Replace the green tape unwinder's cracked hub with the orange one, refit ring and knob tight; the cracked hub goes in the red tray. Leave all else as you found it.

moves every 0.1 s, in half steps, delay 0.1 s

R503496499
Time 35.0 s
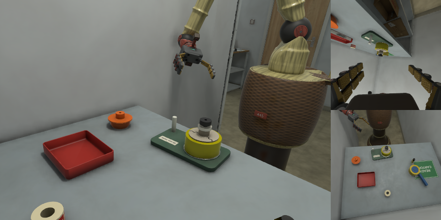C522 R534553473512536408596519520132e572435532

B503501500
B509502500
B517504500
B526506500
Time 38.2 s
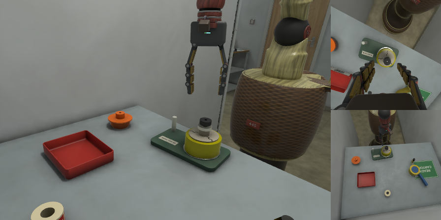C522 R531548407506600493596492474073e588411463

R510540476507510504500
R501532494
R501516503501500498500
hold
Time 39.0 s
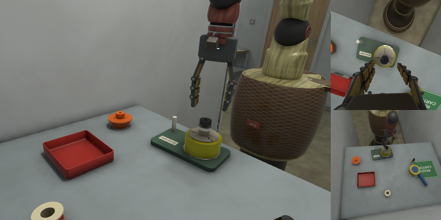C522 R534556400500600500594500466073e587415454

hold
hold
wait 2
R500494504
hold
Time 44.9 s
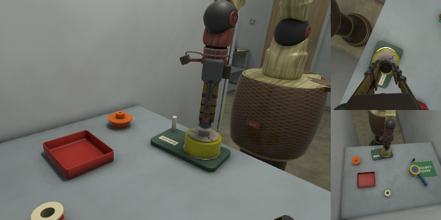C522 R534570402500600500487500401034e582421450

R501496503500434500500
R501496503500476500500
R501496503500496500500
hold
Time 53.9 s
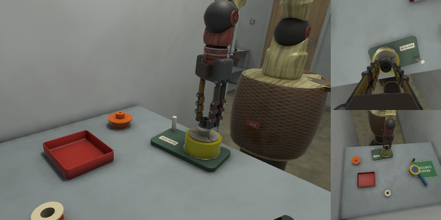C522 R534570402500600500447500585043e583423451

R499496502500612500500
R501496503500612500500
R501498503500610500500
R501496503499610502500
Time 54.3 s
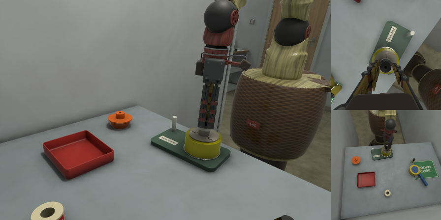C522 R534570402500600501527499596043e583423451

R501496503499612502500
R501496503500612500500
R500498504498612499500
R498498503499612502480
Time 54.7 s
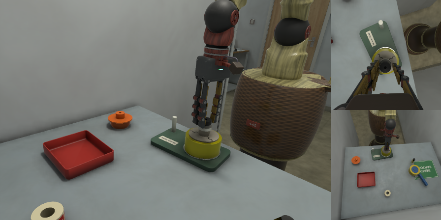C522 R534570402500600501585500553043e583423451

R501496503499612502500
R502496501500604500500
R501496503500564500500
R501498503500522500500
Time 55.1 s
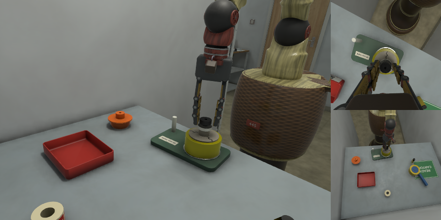C522 R534570402500600500595500469041e583423452

hold
R501498503500492500500
R501498503500454500500
R501498503500412500500
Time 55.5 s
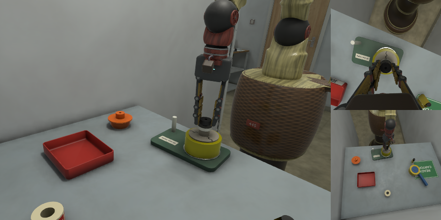C522 R534570402500600500594500467034e583423451

R501498503500392500500
R501498503500388500500
R502498501500388500500
R503498502501388498500
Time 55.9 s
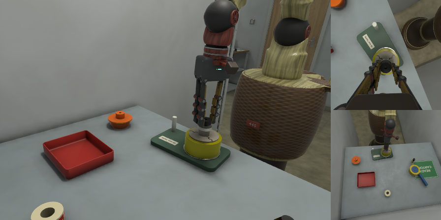C522 R534570402499600500588500548034e583423452

R503498502501388498500
R503498502501388498500
R503498502501388498500
R503498502501388498500
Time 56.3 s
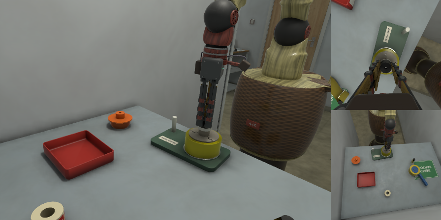C522 R533570402499600500523500597034e583423452

R505498503501388498500
R505498503501388498500
R504498505503388499500
R504498505503388499500
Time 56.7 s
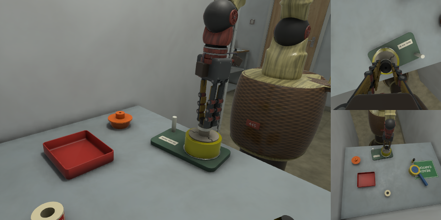C522 R533570402500600499443500582034e583423452

R504496505503390499500
R504496505502390501500
R504496505502388501500
R504496505502388501500
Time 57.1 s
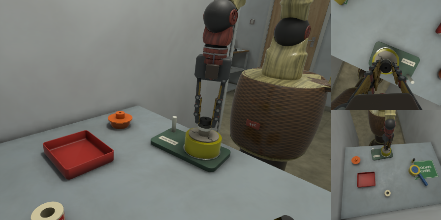C522 R533570402500600499401500513034e583423452

R503496506502388501500
R503496506502388501500
R501496505500388500500
R501496505500388500500
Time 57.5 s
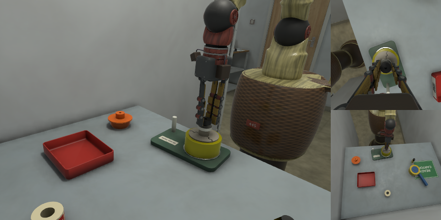C522 R534570402500600500424500435034e583423452

R501496505502388501500
R501496505502388501500
R501496505500388500500
R501496505500396500510
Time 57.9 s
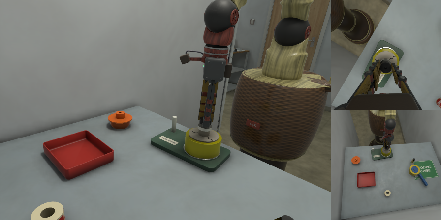C522 R534570402500600500487500401034e584423452

R500496504500434500500
hold
hold
hold
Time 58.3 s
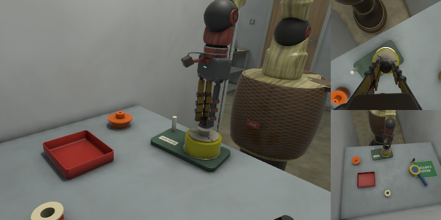C522 R534570402500600500536500407034e583423452

hold
Re489502487
hold
hold
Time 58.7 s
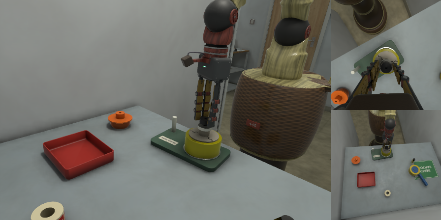C522 R534569403500600500536500407044e583422452

hold
hold
R501496503500546500500
R501498503500592500500
R501498503500610500500
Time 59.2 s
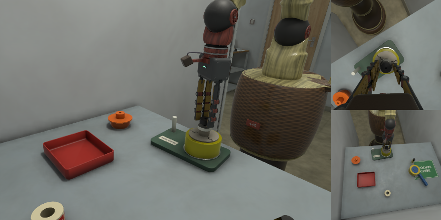C522 R534569402500600500523500403044e583422452

R501496503500612500500
R501496503500612500500
R501496503500612500500
R501498503500612500500
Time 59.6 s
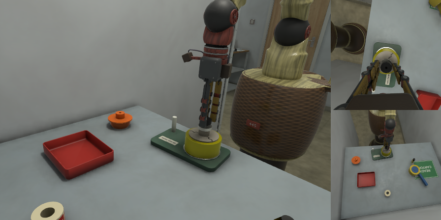C522 R534569402500600500444500417044e583422452

R499498502500612500500
R501498503500610500500
R500496504500610500500
R500496504500612500500
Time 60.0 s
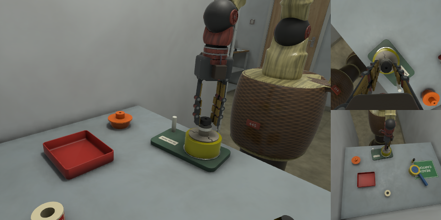C522 R534570402500600500401500486044e583423452

R501496503500612500500
R501498503500612500500
R499496502500612500500
R499496502500612500500
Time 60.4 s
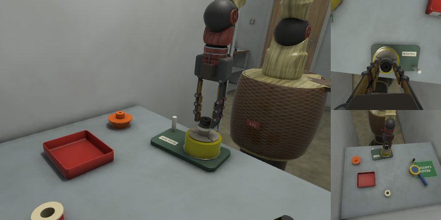C522 R534570402500600500423500564044e583423452

R501496503500612500500
R502498504500612500500
R501498503499610502500
R501496503499610502500
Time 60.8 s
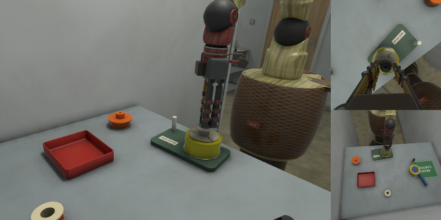C522 R534570402500600500497500600044e583423452

R501496503500612500500
R501496503498612499500
R499498502500612500500
R500498504500612500500
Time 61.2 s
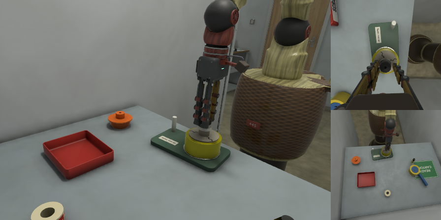C522 R534570402500600500572500570044e583423452

R501496503500612500480
R501496503499612502500
R501496503499604502500
R501498503500564500500
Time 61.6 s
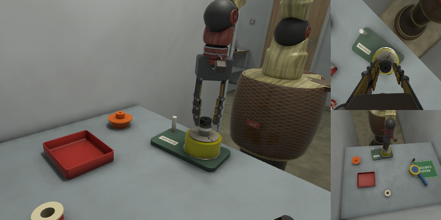C522 R534569402500600500600500493044e583423452

R499496502500522500500
hold
R501498503498492499500
R502498504498454499500
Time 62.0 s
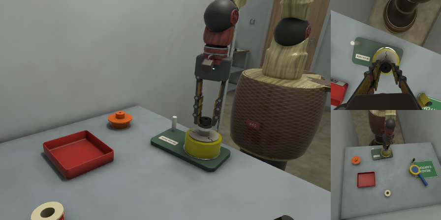C522 R534569402500600500594500465035e583423452

R502498504500412500500
R502498504500392500500
R502496504500388500500
R502496504500388500500
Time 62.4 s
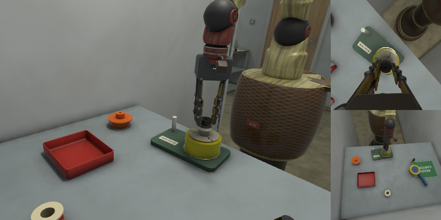C522 R534569402500600500598500518034e583423452

R502496504500388500500
R502496504500388500500
R502496504500388500500
R502496504500388500500
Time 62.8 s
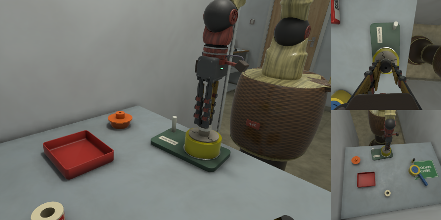C522 R533569402500600500552500585034e584423452

R502496504500388500500
R502496504500388500500
R504496505500388500500
R504496505500388500500
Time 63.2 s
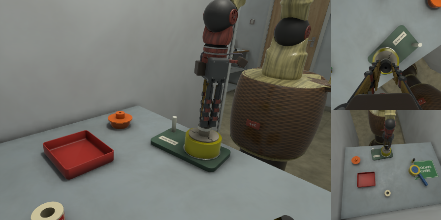C522 R533569402500600500472500596034e584423452

R504496505500386500500
R504496505500386500500
R504496505500388500500
R502496504500388500500
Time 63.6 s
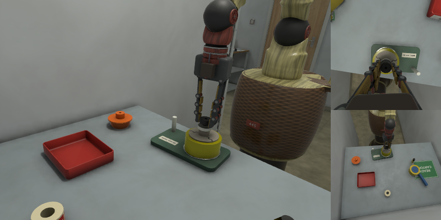C522 R534569402500600500410500543034e584423452

R502496504502388501500
R502496504502388501500
R501496505500388500500
R501496505500388500500
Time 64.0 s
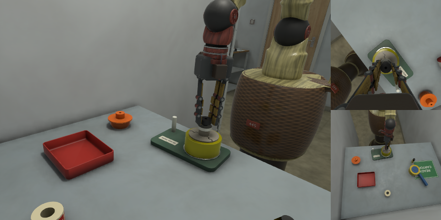C522 R534569402500600500408500462034e584423452

R501496505502388501500
R501496505500388500500
R501496505500388500500
R502496504500388500500
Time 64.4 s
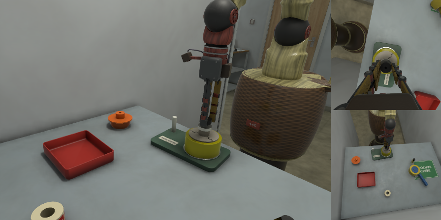C522 R534569402500600500466500406034e584423452

R502496504500396500510
R502496504500434500500
R502496504500476500500
hold
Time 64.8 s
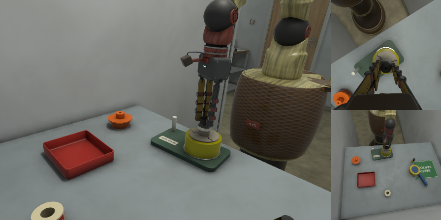C522 R534569402500600500534500406034e584423452

hold
hold
hold
hold
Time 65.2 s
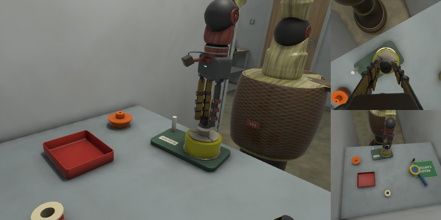C522 R534569402500600500536500407044e584423452

hold
R498498503500546500500
R498498503500592500500
R501498503500610500500
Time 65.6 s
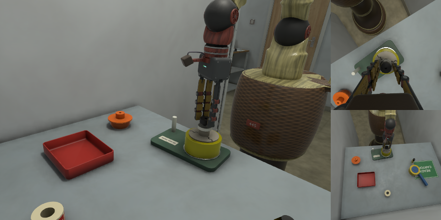C522 R534569402500600500523500403044e584423452

R501496503500612500500
R501496503499612502500
R499496502499612502500
R501498503500612500500
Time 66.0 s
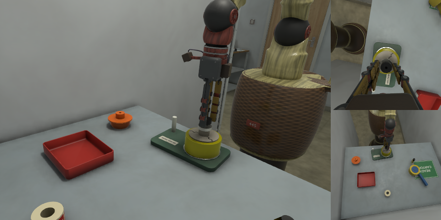C522 R534569402500600500453500412044e584423452

R499498502500612500500
R499498502500612500500
R501496503500610500500
R500496504500610500500
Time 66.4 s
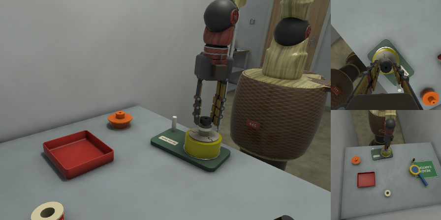C522 R534569402500600500401500486044e584423452

R500496504500612500500
R499496502500612500500
R499496502500612500500
R501498503500612500500
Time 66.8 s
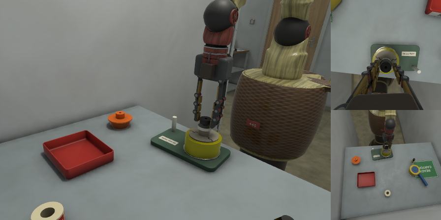C522 R534569402500600501423500564044e584423452

R501498503500612500500
R501496503499612502500
R500496504499610502500
R500498504498610499500
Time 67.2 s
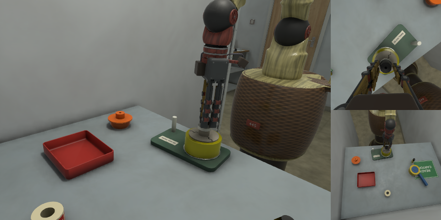C522 R534569402500600500497500600044e584423452

R499498502498612499500
R499496502500612500500
R501496503500612500500
R501496503500612500500
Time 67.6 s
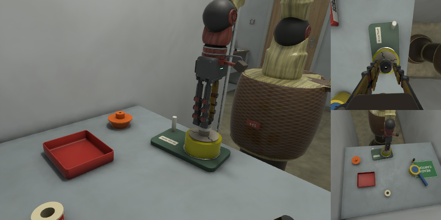C522 R533570402501600500572500570044e583423452

R501498503500612500480
R501498503499610502500
R501498503499604502500
R501496503500566500500
